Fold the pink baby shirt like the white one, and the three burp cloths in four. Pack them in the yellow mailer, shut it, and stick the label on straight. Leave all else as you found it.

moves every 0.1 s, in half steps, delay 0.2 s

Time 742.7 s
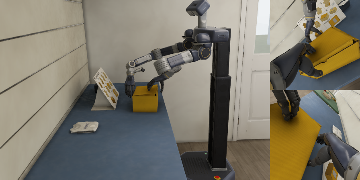C516 R493654745503600500488500401083t515497625i521596625m504596626r487597621l472597606e549590820 L537645733478598503597522487080t515501624i521407625m504405625r487406622l472406607e544584658

R490470501 L502508499i500499500
R496454508 L502508499
R499444511 L504508499m501502500
R500444513t500501500i500498500m500498500r500498500l500498501 L504506499
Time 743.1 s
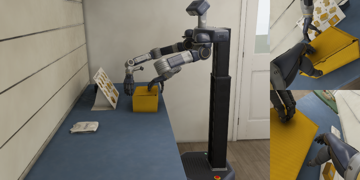C516 R490648745503600500489500401083t515497625i521596625m504596626r487597621l472597606e548586820 L537646733479598503597522487079t515501624i521407626m503407626r487406622l472406607e544585658

R505452534501498502500t500504501i500497501m500499500 L502506499
R511460564501496504500t500500499i500498500m500499500 L503506501
R517466581502494506500t500501500r500497500l500498501 L503506501m500501500
R522472583503492508500t500509501i500495500m500497500r500495500l500497501 L503504501
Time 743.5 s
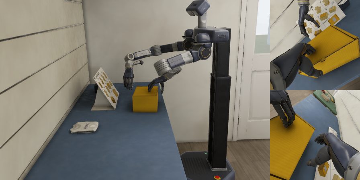C516 R491638753501600501490501401079t515500625i521594626m504595626r488595621l472596607e550581827 L537648733479598503597522487079t515501624i521406626m504407625r487406622l472406607e544586659

R524474583504494507500t500504500i500497500m500495500
R528476581504494505500i500496500r500496500l500497501 L502502499m501500500
R532480582504494505500t500499499i500497500m500496500l500498501
R536484581504494505500t500502500i500496500m500495500r500496500l500496501
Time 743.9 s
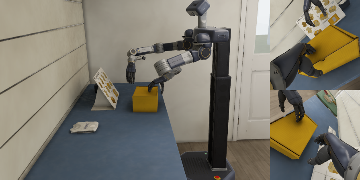C516 R496632772496600503495503400071t515504625i521590626m504591626r488590621l472592608e559578840 L537648733479598503597522487079t515501624i521406626m504407625r487406622l472406607e545586659

R540486579504492507500t500503500
R542488579503492508500t500504500i500496500m500495500r500496500l500496500
R546490577502494506500r500497500l500498500 Lm500499500
R547492575504494505500t500503500i500496500m500496500r500496500l500497500
